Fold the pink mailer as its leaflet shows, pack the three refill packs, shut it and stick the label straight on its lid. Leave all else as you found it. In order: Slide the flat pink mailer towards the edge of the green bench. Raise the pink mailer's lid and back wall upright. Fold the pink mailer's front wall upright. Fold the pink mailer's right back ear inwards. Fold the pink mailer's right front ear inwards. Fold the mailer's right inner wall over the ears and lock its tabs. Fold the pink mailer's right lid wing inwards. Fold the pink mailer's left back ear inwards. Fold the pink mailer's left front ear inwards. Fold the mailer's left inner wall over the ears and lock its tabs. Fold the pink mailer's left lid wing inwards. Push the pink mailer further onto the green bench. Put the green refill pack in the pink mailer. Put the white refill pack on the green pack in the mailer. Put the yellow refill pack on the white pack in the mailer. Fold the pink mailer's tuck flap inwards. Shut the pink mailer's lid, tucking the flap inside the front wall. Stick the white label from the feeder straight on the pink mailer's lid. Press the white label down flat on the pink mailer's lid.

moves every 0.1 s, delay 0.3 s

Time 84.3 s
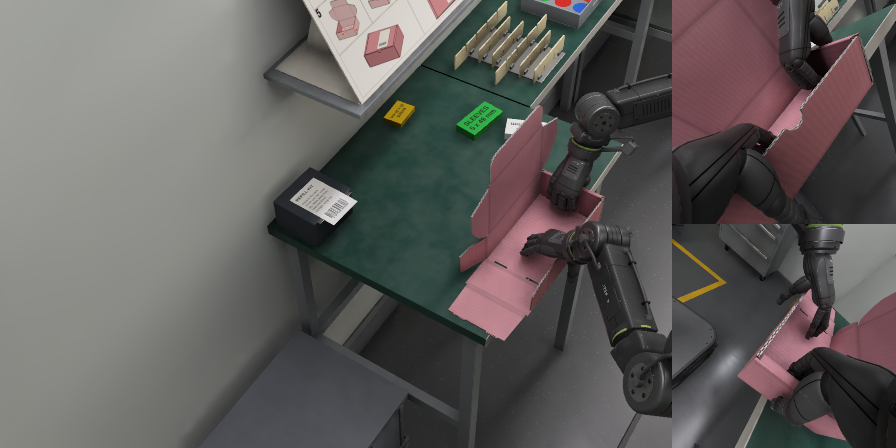C549 R594851561515597517435523427004t513532603i517547603m504549604r490550600l477550591e672791582 L578854525497600503560504420081t513510603i518411604m503410605r490410602l476412586e599809430

Rt506532480i500486494m501493497
R499508501t504527486i501489496m501495498
R499509501501501498500t503523489i501492497m501496499r500499500 Lm502517502
R500509501502501497500t503520492i502493498m500497500l500501501 Lm502517503
R500509500t502517493i500495499m500498500r500500501
R500508500502500498500t502516494i500496499 Lt500499500
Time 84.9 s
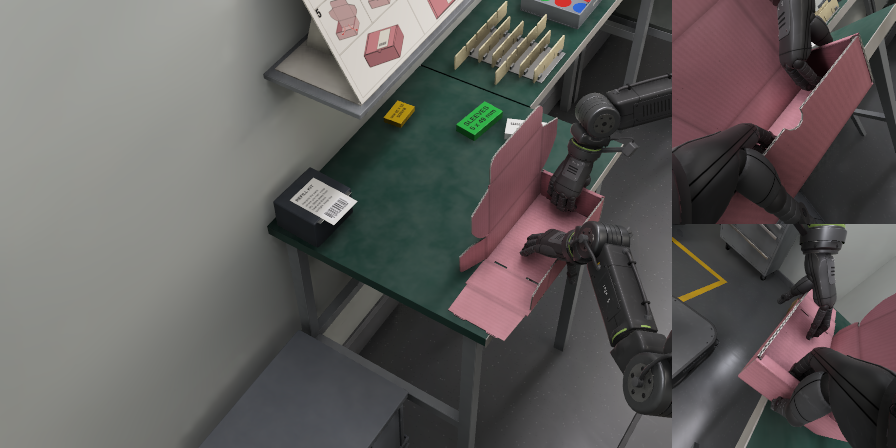C549 R594852561515597518436523427004t513531603i517547603m504549603r490550601l477550591e672791581 L578854525497600503560504420081t513511603i518411604m503410605r490410602l476412586e599809430

Rt502515494m500498499r500499500l500499500
R500505500501500499500t502514495r500498499
Rt502513496i500496499
Rl500499500
Rm500499500r500499500 Lm501516502
